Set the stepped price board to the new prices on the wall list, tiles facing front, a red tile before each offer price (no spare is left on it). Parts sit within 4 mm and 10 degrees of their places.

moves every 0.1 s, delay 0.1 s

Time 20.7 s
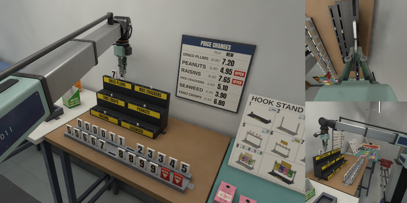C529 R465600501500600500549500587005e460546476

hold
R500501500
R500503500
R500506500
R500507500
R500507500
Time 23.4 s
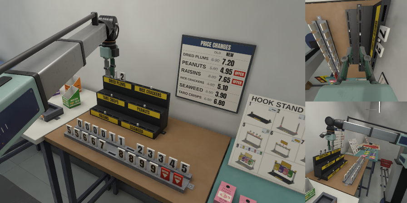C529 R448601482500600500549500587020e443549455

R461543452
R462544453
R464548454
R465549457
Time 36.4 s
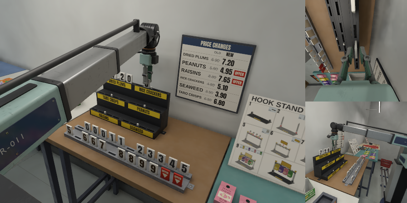C529 R497602483500600500549500587020e488546459

R495476484
R491485473
R486498460
R483510451
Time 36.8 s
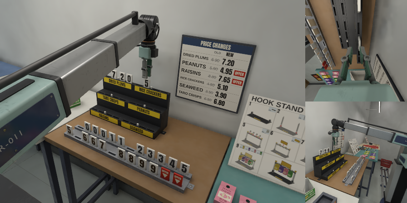C529 R495594477500600500549500587020e486541452

R480523444
R479531441
R478537440
R479540441
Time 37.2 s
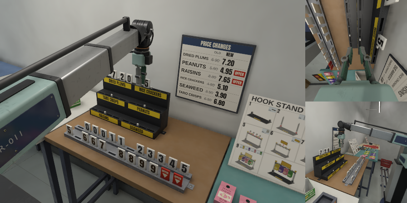C529 R488601459500600500549500587020e478549434

R479543442
R480545444
R480548446
R481550448
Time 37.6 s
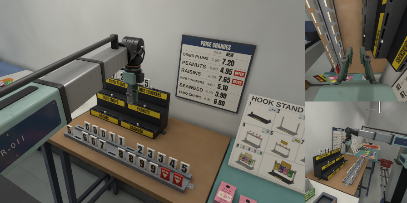C529 R481616441500600500549500587020e471562415

R483552452
R485553457
R489553468
R493550479
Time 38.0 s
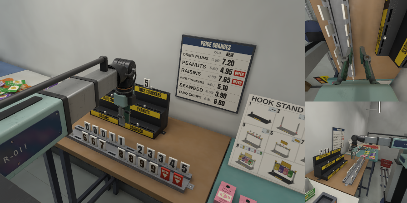C529 R475633425500600500549500587020e466577401

R497539489
R499527496
R500514499
hold
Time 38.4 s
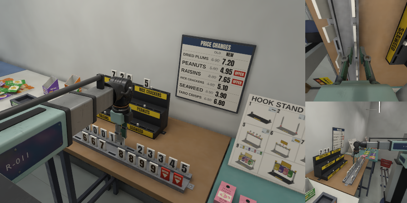C529 R473645422500600500549500587020e465585398

R500502500
hold
hold
R500500500500500500480
hold
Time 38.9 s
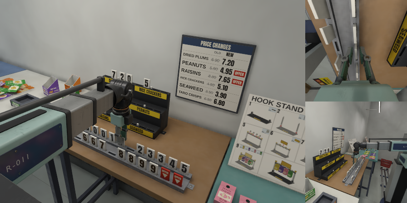C529 R473646422500600500549500587020e465587398

hold
hold
hold
hold
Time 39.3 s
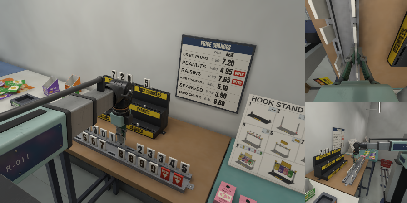C529 R474646422500600500549500587005e465587398

R500496500
R500488500
R500478500
R501470501
R505464508
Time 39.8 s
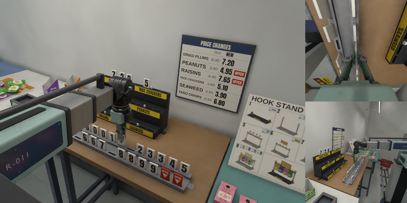C529 R474641422500600500549500587005e465582398

R513460518
R521456529
R527454538
R531454545
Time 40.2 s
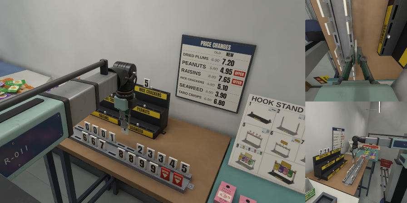C529 R479627429500600500549500587005e470570406

R534455548
R535457551
R535459552
R535461553
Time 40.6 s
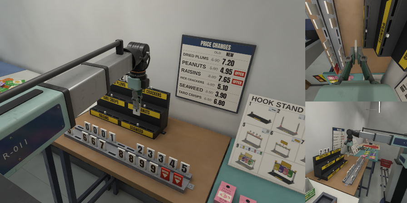C529 R491612445500600500549500587005e481558422

R535462554
R534466555
R532470555
R527477552
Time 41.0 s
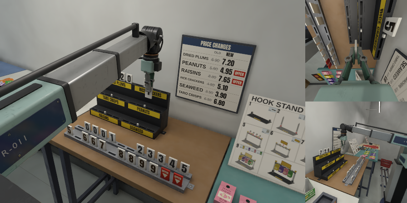C529 R503601463500600500549500587005e493547440

R521486547
R514496536
R507505522
R503511510
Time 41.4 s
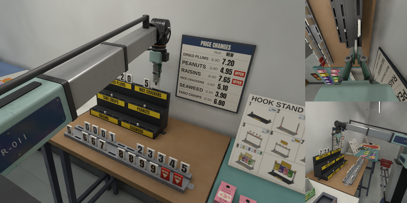C529 R509598475500600500549500587005e499544453

R500514503
R500512500
hold
hold
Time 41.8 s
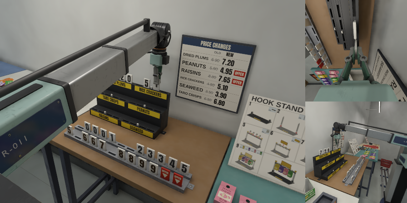C529 R509602476500600500549500587005e499548453

hold
hold
R500505500
R500509500500500500514
R500509500
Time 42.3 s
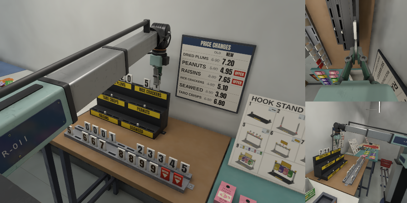C529 R509603476500600500549500587005e499549453

hold
hold
R500499500
R500492500
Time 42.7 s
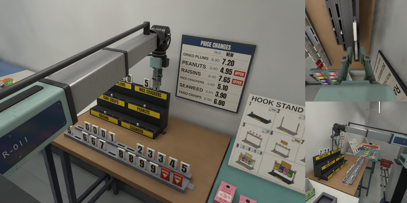C529 R509604476500600500549500587020e499550453

R499484500
R497476500
R494473498
R486476493
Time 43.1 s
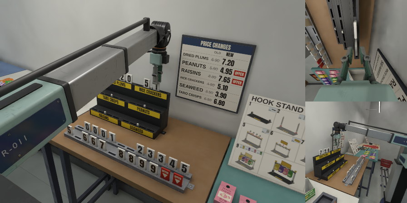C529 R508598476500600500549500587020e498544453

R476484487
R465495480
R457506474
R451518469
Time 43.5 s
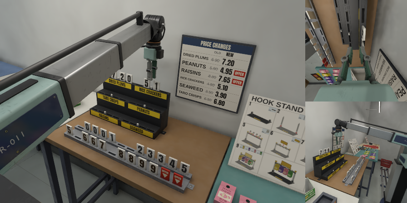C529 R498595471500600500549500587020e489542448

R447526467
R445531465
R445534465
R445537465
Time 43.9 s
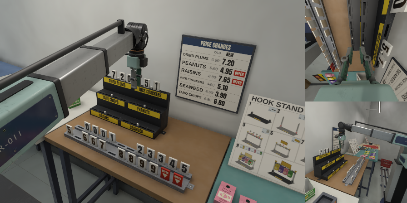C529 R480604460500600500549500587020e472550437

R446539466
R447541467
R447543467
R449545468
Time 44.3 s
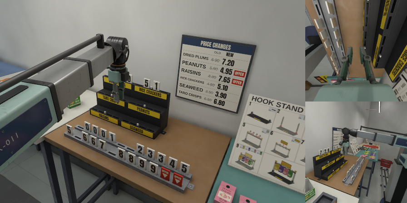C529 R463617450500600500549500587020e456562426

R451546470
R455547474
R461547478
R471546485
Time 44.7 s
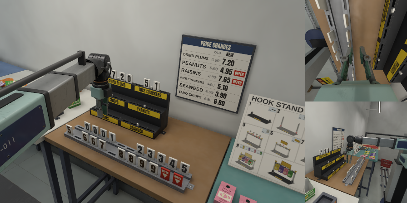C529 R447633441500600500549500587020e443575417

R482542491
R491533496
R496524498
R499513500
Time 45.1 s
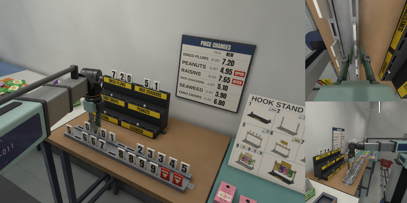C529 R442645439500600500549500587020e439585415

hold
R500502500
hold
hold
R500500500500500500480
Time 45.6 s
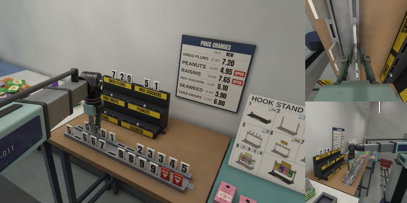C529 R442646439500600500549500587020e438587415

hold
hold
hold
hold
hold
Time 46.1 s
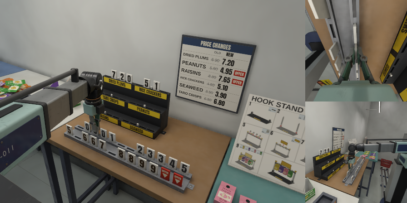C529 R442646439500600500549500587005e438587415

R500495500
R500487500
R500477501
R500468501
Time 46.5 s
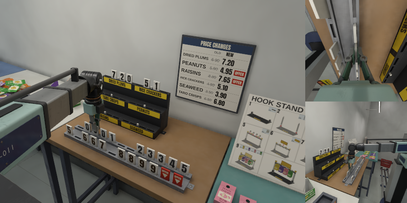C529 R442644439500600500549500587005e438584415

R505461504
R513456508
R526455512
R538455516
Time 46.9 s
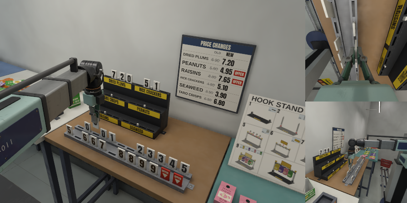C529 R444631441500600500549500587005e442572417

R549458517
R556461518
R561464518
R564466518
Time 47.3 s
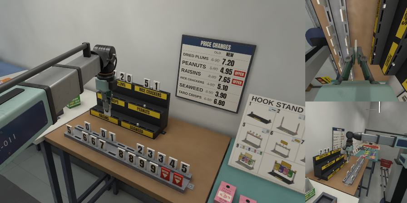C529 R460618446500600500549500587005e457561422

R566469519
R567471519
R567472521
R567474522
